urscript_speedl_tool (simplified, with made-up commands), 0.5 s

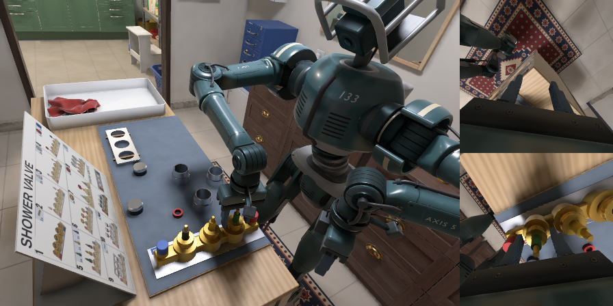R 92 571 476, 0 100 1, -95 0 -33, 53. L 274 505 339, 0 100 0, -46 1 -89, 54. Base. Camera 649, 8 59 80, 99 -13 0

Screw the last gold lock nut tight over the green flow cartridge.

right: speedl(in_tool([-0.001, 0.000, 0.000, 0.00, 0.00, -2.01]), a=5)
right: rq_move(131)
left: speedl(in_tool([0.000, 0.000, 0.000, 0.00, 0.00, 0.00]), a=5)
left: rq_move(129)
set_base([0.000, 0.000, 0.000])
